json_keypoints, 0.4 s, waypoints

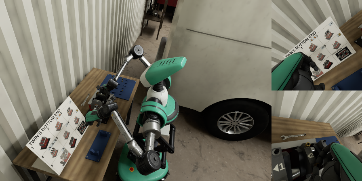R 447 -38 179, 0 1 -100, 64 -77 -1, 2, tips 19 34 107, 18 57 107, 7 45 63, -10 43 56, -22 41 51. L 380 340 282, 0 1 -100, -100 1 0, 22, tips 15 -21 124, 15 -72 125, 6 -43 74, -10 -40 66, -21 -39 60. Base. Camera 96 935 1112, 9 -77 -63, -96 -23 14
{"right": {"points": [447.4, -39.1, 298.7, 440.1, -29.9, 178.7, 453.9, -46.7, 178.6], "thumb": [18.7, 34.4, 106.5], "index": [18.5, 57.2, 107.3], "middle": [6.7, 45.0, 62.9], "ring": [-9.7, 42.7, 55.8], "little": [-21.7, 41.3, 50.9]}, "left": {"points": [380.1, 339.2, 401.9, 358.6, 340.4, 282.0, 400.8, 339.9, 281.9], "thumb": [15.4, -20.7, 123.8], "index": [15.3, -72.5, 125.2], "middle": [6.2, -43.4, 74.1], "ring": [-10.0, -39.8, 66.0], "little": [-21.3, -38.8, 59.8]}, "base": [0.0, 0.0, 0.000]}

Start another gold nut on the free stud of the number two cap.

{"right": {"points": [446.0, -37.2, 297.3, 444.3, -26.4, 177.4, 445.9, -46.3, 177.2], "thumb": [19.4, 50.9, 97.2], "index": [22.4, 41.5, 96.7], "middle": [6.7, 45.1, 62.8], "ring": [-9.9, 42.9, 55.7], "little": [-21.0, 40.9, 51.9]}, "left": {"points": [381.0, 339.1, 402.3, 359.3, 340.2, 282.4, 401.5, 339.7, 282.3], "thumb": [15.5, -20.7, 123.8], "index": [15.2, -72.9, 125.1], "middle": [6.0, -43.6, 73.4], "ring": [-10.0, -39.7, 66.0], "little": [-21.0, -38.8, 59.9]}, "base": [0.3, 0.1, 0.000]}
